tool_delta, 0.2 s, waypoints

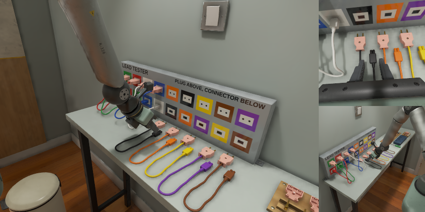R -17 357 599, 43 78 45, 72 0 -69, 35. Camera 403, 2 41 91, 100 -4 0

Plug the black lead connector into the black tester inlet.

R497502504500500500500
